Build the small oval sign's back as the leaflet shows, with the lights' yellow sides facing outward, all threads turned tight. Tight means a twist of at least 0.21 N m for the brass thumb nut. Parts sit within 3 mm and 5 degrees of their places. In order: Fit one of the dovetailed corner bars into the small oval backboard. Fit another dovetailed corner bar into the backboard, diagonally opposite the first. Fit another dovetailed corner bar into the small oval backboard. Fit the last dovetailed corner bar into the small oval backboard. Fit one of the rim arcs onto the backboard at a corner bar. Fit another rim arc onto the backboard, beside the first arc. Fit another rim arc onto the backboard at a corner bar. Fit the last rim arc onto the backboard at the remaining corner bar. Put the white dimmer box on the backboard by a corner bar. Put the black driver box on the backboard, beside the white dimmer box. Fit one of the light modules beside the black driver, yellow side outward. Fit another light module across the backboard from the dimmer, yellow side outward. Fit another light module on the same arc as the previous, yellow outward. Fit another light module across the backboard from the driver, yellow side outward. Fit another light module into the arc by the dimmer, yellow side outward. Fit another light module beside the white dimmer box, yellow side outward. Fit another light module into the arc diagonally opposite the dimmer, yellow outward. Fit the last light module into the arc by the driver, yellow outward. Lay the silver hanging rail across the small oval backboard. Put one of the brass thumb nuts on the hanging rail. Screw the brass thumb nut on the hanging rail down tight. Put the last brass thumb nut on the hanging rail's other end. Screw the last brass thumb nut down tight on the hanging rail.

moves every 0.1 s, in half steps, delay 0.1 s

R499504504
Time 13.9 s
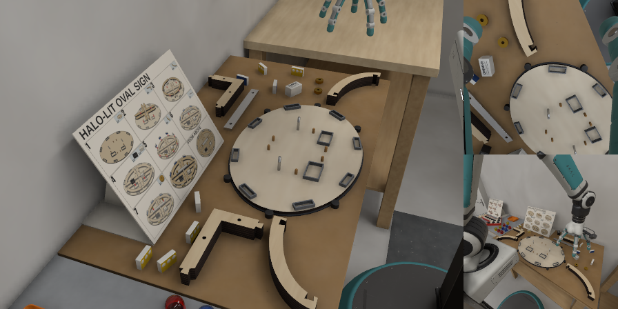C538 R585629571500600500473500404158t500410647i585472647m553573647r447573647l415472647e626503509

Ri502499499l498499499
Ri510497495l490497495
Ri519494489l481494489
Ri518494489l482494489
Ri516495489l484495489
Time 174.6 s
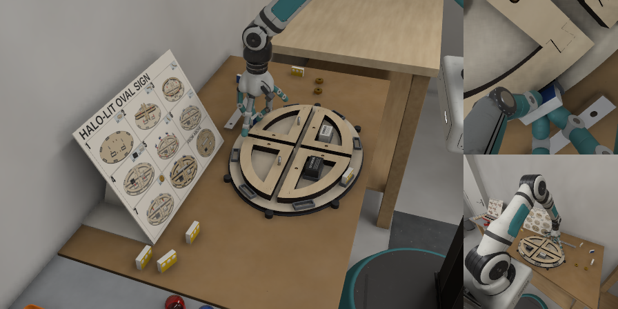C538 R517689542499600501418499558011t500488647i612464630m509512647r492512647l388464629e584556520

Rt500501500m500500499r500500499
Ri501500500m499500500r500500499
R499506502500498500500t500500499m501500500r499500500
Rt500500499
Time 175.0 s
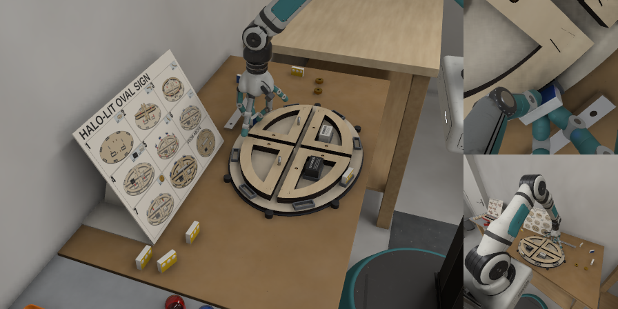C538 R517689542499600501418499557013t500488647i612464630m509513647r491513647l388464629e584556520

R497506503500500500500t500499500i499500501m501500500r499500500
R499504504t500499500i498500502r500501500
R499498504t500496500m502502500r498503500
R498478509500496500500t500491500i501500499m504505499r496505500
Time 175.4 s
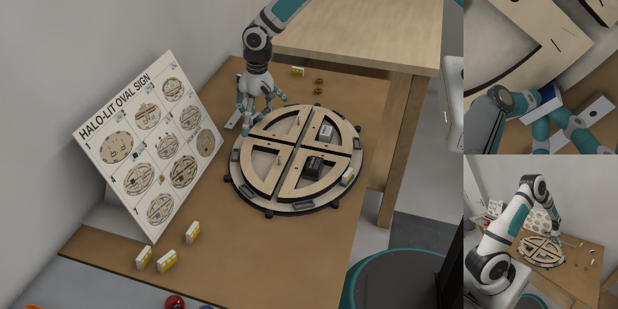C538 R517689542499600501418499557016t500486647i611464631m510514648r491514647l388464629e584556520

R496460523500490500500t500491500m504506499
R493462557500472500500t500495500m502503500r498502500
R488478590502452501500
R485494609503436500500
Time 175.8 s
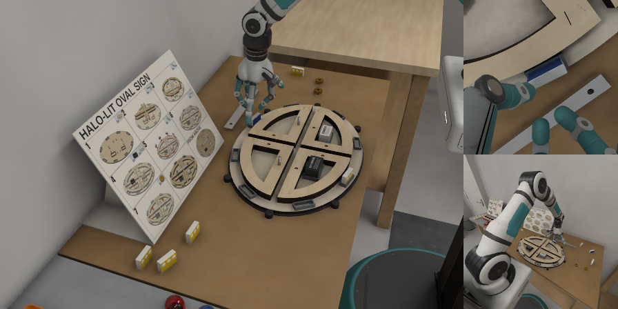C538 R515681553498600502408498539028t500478647i612464630m513518647r487517647l388464629e587554524

R485500612503426500500
R486504607503422500500
R486504604504420501500
R486504604506420502500
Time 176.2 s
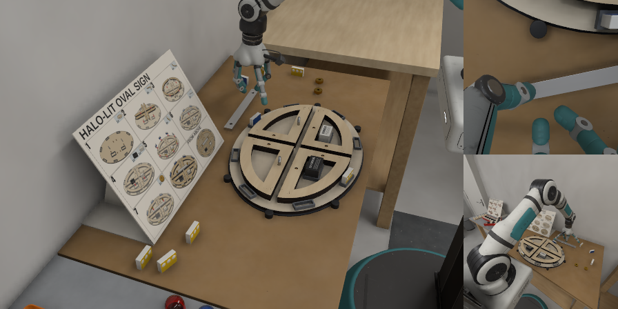C538 R513681575497600502402497483027t500478647i612464629m513518647r487517647l388464629e586563535

R485504606506422502500
R485506606506426500500
R486508602506432500500
R488512593504444501500
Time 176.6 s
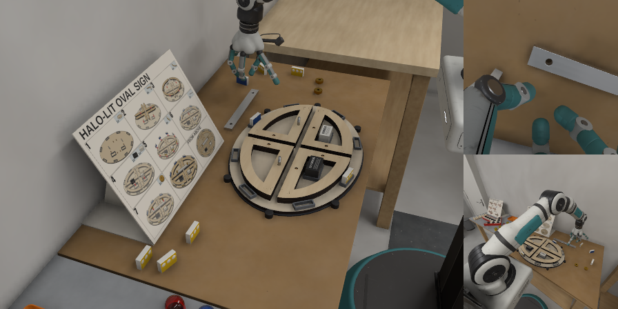C538 R510681597495600503425498434027t500478647i612464629m513518647r487517647l388464629e586575545

R489518580504458501500
R490526557503474500500
R491530537503486500500
R493522520502494501500
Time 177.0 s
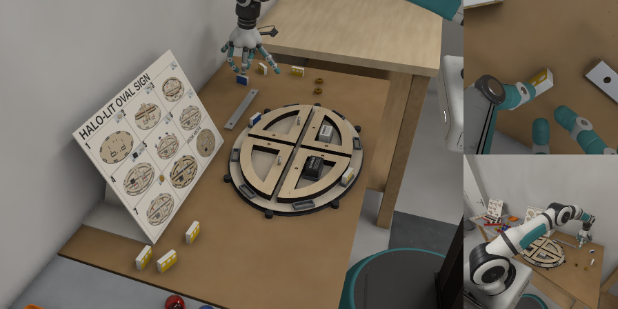C538 R509686610494600503442499418027t500478647i612464629m513518647r487517647l388464629e585588550

R495510509502498501500
R496504505
hold
R495506506
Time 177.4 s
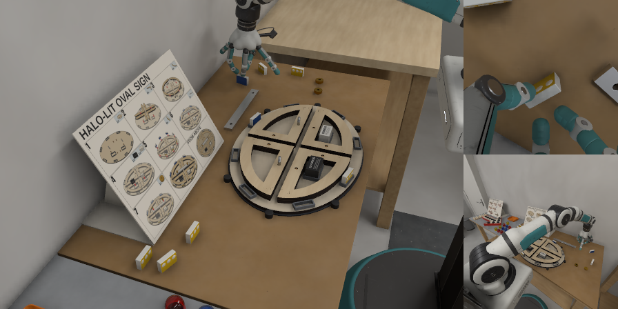C538 R509686610493600504443500418027t500478647i612464629m513518647r487517647l388464629e585588551

R493514505
R495522503500500497500
R495528503
R495528503500500500500
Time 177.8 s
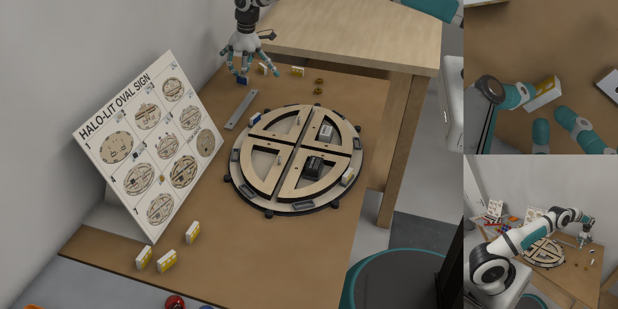C538 R509689610495600504443500418027t500478647i612464629m513518647r487517647l388464629e584591551

R496524505
R496516505
R495510506
hold
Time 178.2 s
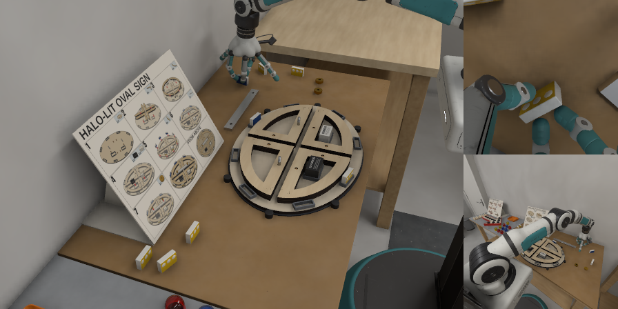C538 R509692610494600504443500418027t500478647i612464629m513518647r487517647l388464629e584593551

hold
hold
Rt500512500m496494500r504494500
hold
Rr504495499
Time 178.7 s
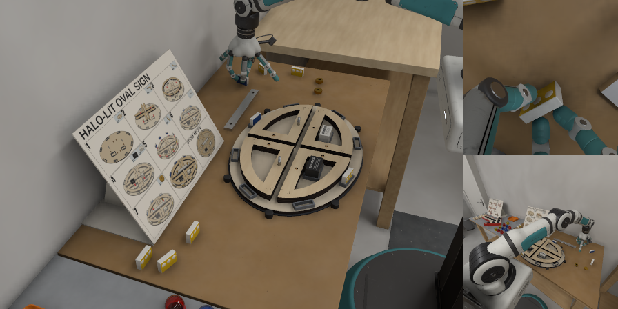C538 R509692610494600504443500418016t500486648i612464629m511514648r490514648l388464629e584593551

Rm498497499
Rt500504498m497496498r503497498
Rt500506496m496495497r503495497
Rt500508495m495493496r504494497
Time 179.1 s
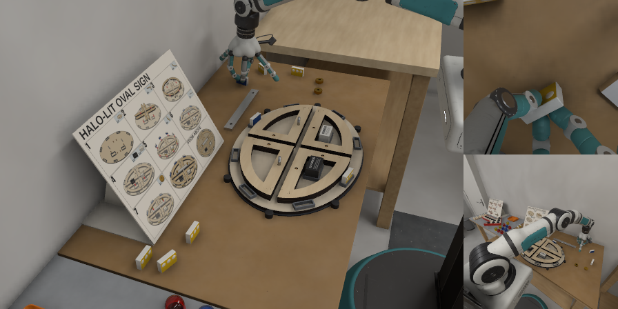C538 R509692610494600504443500418013t500488647i612464629m509513647r491513647l388464629e584593551

Rt500509494m494492495r504492496
Rt500510495m494491495r504491496
Rt500510494m494491494r504491495
hold
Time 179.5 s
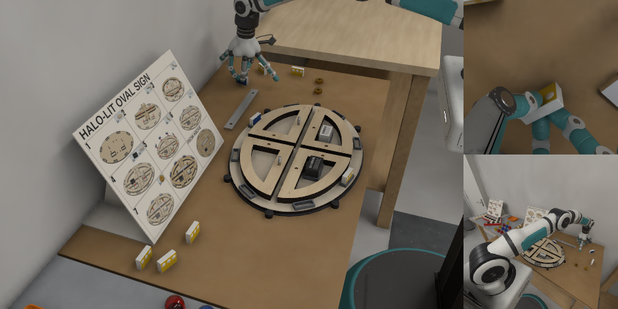C538 R509692610494600504443500418011t500489647i612464629m508512647r491512647l388464629e584593551

hold
R499484502500496500500
R505466494500492500500
R524458473498482499500
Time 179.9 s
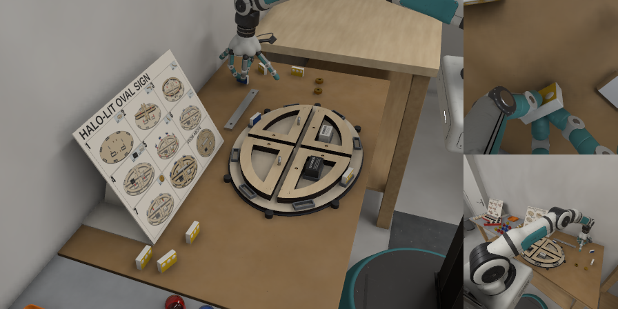C538 R509688609494600504445500416010t500488647i612464629m508512646r491511647l388464629e585588550

R543464450498470499500
R556474432498460499500
R567490420498452499500
R572502414497444497500
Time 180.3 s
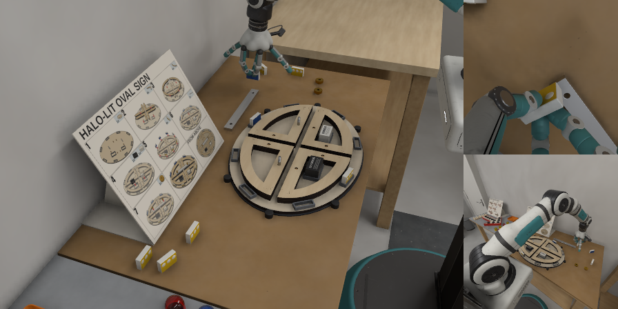C538 R521682595493600502471500404010t500488647i612464629m508512646r491511647l388464629e591565544

R574504411497442497500
R572506414497446500500
R569508420497450500500
R562510429498460499500
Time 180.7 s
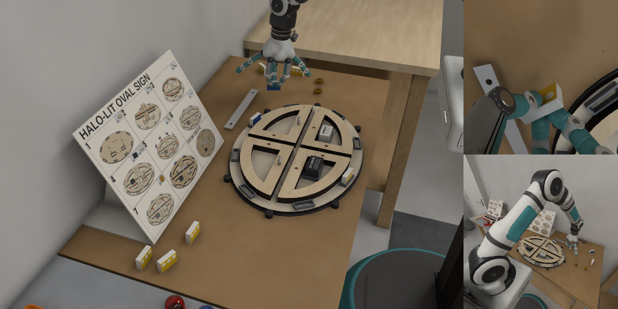C538 R537682576492600499512500401010t500488647i612464629m508512646r491511647l388464629e598550536

R551512441498470499500
R537518458497482500500
R524522473497490500500
R512518486498494499500
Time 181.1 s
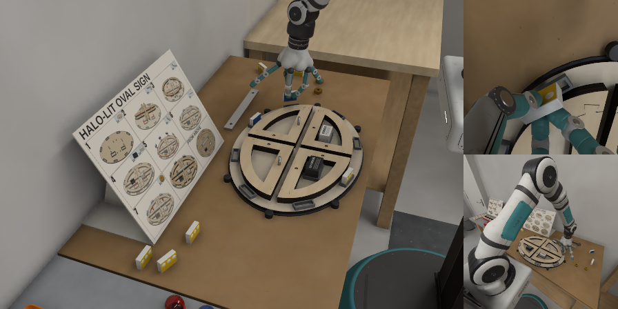C538 R546685565492600497527499404010t500488647i612464629m508512646r491511647l388464629e601545533

hold
hold
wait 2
R500506500503500500500
R500510500
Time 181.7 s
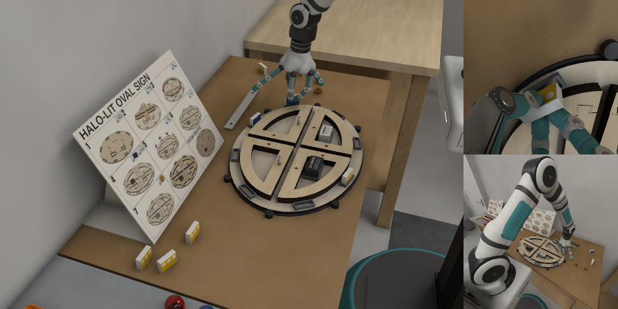C538 R546686565493600497528499404010t500488647i612464629m508512646r491511647l388464629e601545532

R499512502502500501500
R499512504
R499512504
R499512504
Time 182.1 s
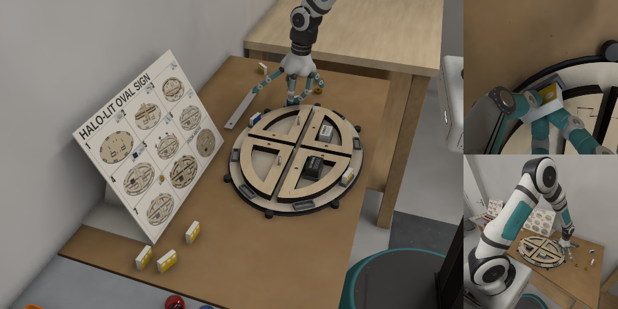C538 R547688564492600498528500404010t500488647i612464629m508512646r491511647l388464629e600546533

R497512503
R497512503
R497512503
R499510502
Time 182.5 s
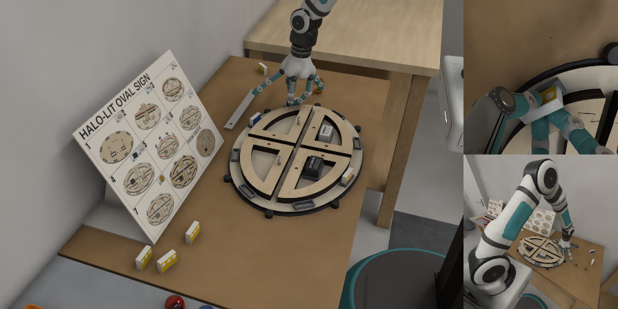C538 R547689564492600498528500404010t500488647i612464629m508512646r491511647l388464629e600547533

Rt500503500m502500501r501501500
Rt500505499
Rt500507498m504501502r502502500
Rt500510496m504500502
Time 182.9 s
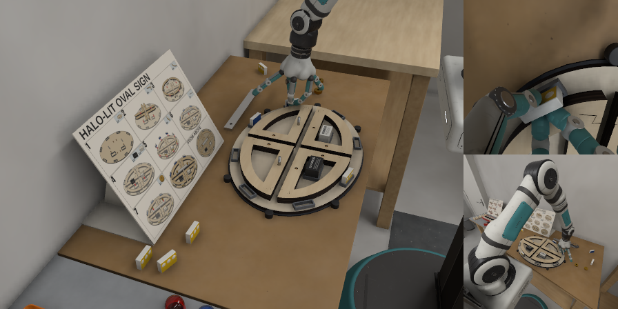C538 R547689564492600498528501404012t500488648i612464629m508512647r491512647l388464629e600547533

Rt500506498m502500501r501500500
Rt500500499m500499500r500499500
Rt500498500m500500499r499499500
Rt500498500r499500500
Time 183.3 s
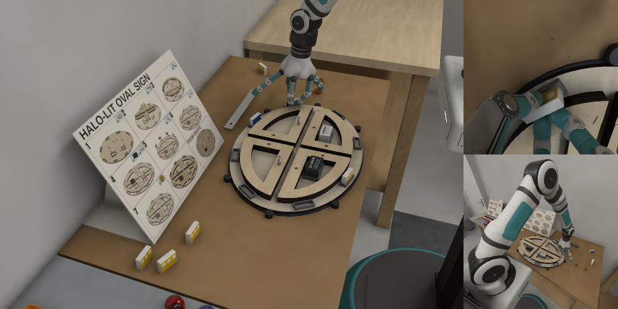C538 R547689564492600498528501404012t500488648i612464629m508512647r492513647l388464629e600547533

Rt500499500m501501500r499501500
R500504503t500499499m501502500r498502500
R499494504t500496499m503505500r496505500
R496474510500504500500t500490498m506508500r494508500
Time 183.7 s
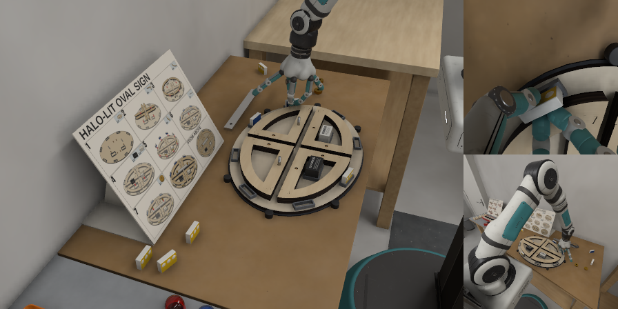C538 R547689564492600498528500404015t500485648i612464629m509513646r491513647l388464629e600546533

R491460529500514500500t500492499r496505500
R480466562500530497500t500496499m503503501r498502500
R473482593498546496500m500499501r500499500
R465496607498558499500t500501500r501499500
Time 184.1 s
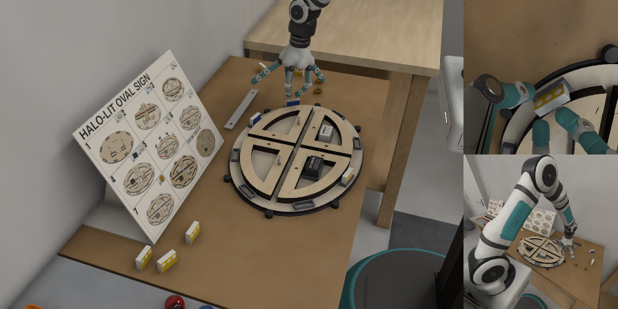C538 R544682573493600499513500401030t500477647i612464629m514519646r487519646l388464629e601547536

R465500610498566499500t500501500r501499500
R468502607500570497500
R466504606501572498500
R465504605502574501500
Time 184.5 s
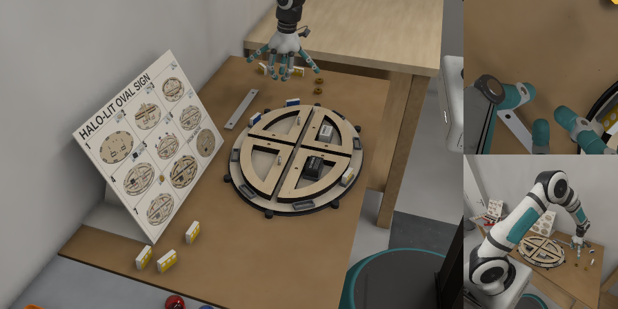C538 R538681596495600501464499407027t500478647i612464629m513518647r487517646l388464629e598559546

R468504604502572501500
R469506603502564501500
R469510597502556501500
R472516587502544501500
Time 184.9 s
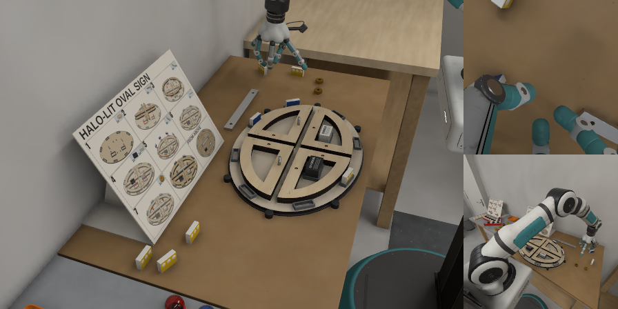C538 R531681618496600504423499436027t500478647i612464629m513518647r487517646l388464629e595575555

R475520571502532501500
R481526550502520501500
R487526531502510501500
R490516518
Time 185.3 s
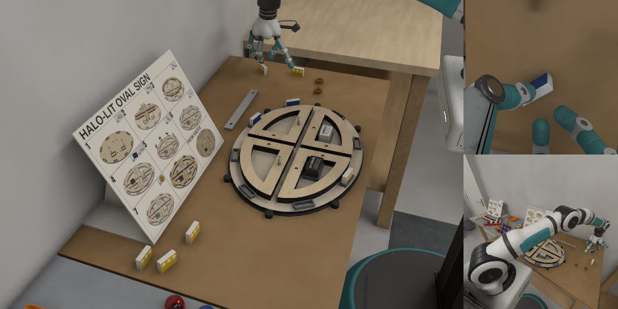C538 R528685630496600505411499454027t500478647i612464629m513517647r487517646l388464629e593590559

hold
R495504506
hold
R495508506
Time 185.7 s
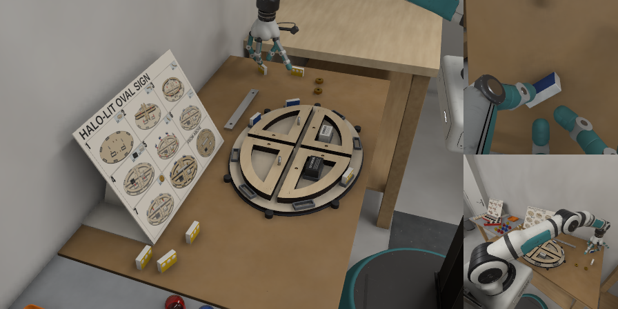C538 R527686631496600506411499454027t500478647i612464629m513517647r487517646l388464629e593591560

R495518506501502498500
R495526506
R493528505
R495526506
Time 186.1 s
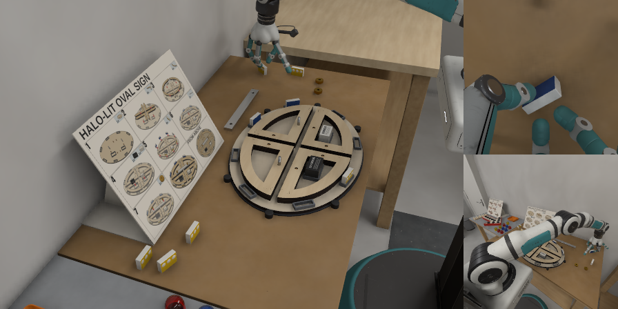C538 R527690631497600507411500455027t500478647i612464629m513517647r487517646l388464629e593593560

R495522506
R496516507
R496510507
hold
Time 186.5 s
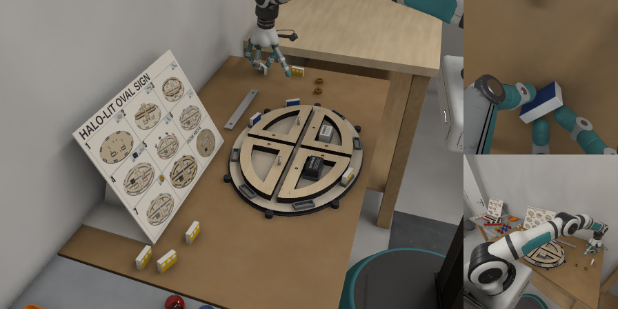C538 R527693631497600507411500455027t500478647i612464629m513517647r487517646l388464629e592595560

hold
Rt500505500m497496500r503495500
Rt500511500m496494500r504494500
hold
Rt500507500
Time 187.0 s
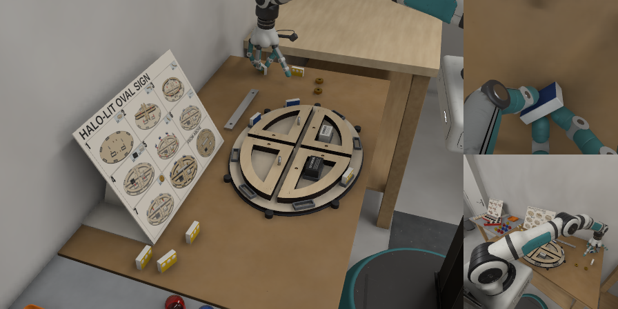C538 R527693631497600507411500455014t500487647i612464629m510513647r490513647l388464629e592595560

Rt500504500r502498500
Rt500506498m498497498r503497499
Rt500508497m497495498r503495499
Rt500509496m496493497r504494498
Rt500509494m495492496r504492496
Rt500510493m495491495r504492495
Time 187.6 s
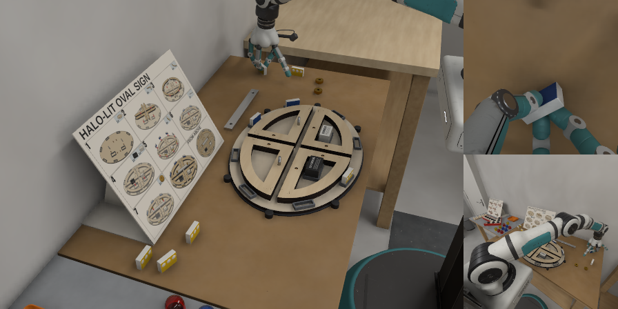C538 R527692631497600507411500455012t500489648i612464629m509513648r492513648l388464629e592595560

Rt500510492m495490494r502493495
hold
R496502505
R495482503500502500500
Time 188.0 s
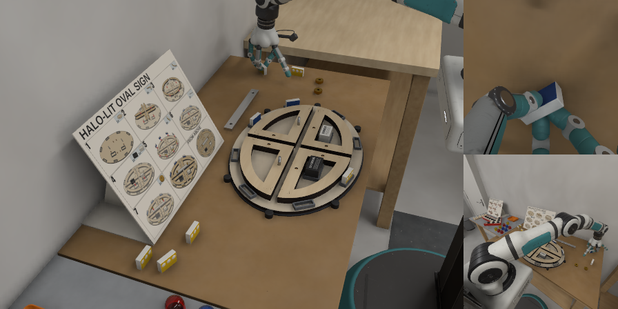C538 R527693631497600507411500455011t500489646i612464629m508512647r491512647l388464629e592595560

R494462495
R489448467500504500500
R483446435498508499500
R476460405498512499500
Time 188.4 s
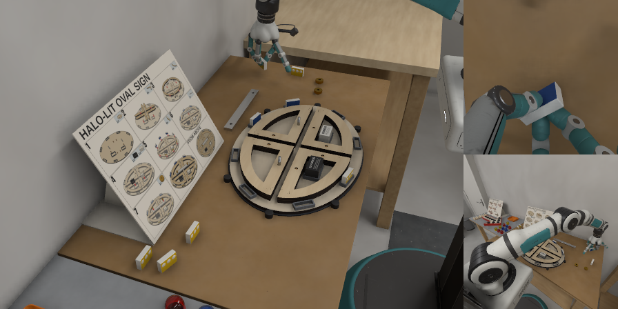C538 R526683625496600507409500458011t500489646i612464629m508512647r491512647l388464629e592581555

R474484387498514499500
R473498379498514499500
R473502376498516499500
R473504376499516502500
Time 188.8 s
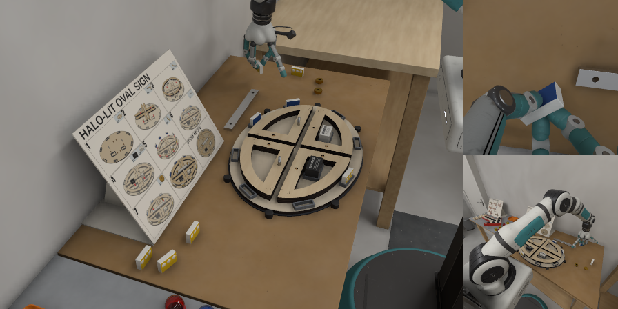C538 R521679600498600507406500467011t500489646i612464629m508512647r491512647l388464629e590565542

R473504376499518502500
R473504376497518500500
R473504376498518499500
R473504376498518499500
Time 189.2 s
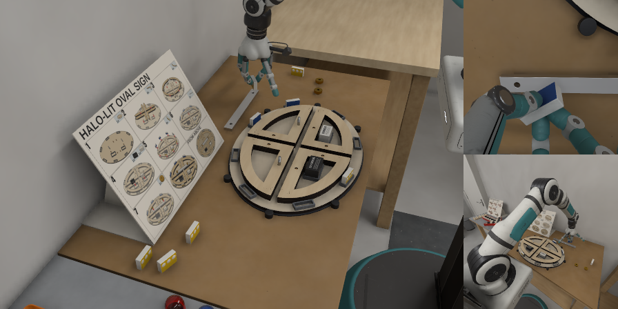C538 R516679572498600508402499480011t500489646i612464629m508512647r491512647l388464629e587557529

R473504376497518500500
R473504376497518500500
R473504376499518502500
R473502376499516502500
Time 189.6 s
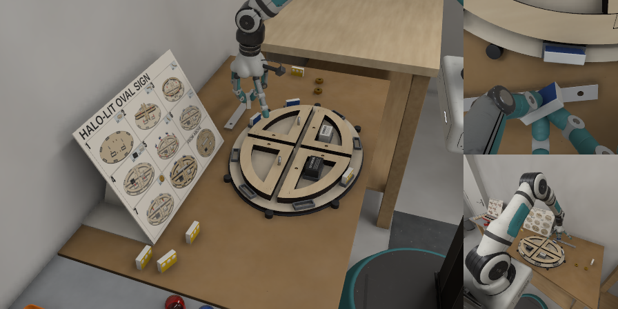C538 R510679544499600508400499494011t500489646i612464629m508512647r491512647l388464629e585553516

R474504377498514499500
R475506383498514499500
R475508388499512502500
R479516405499508502500
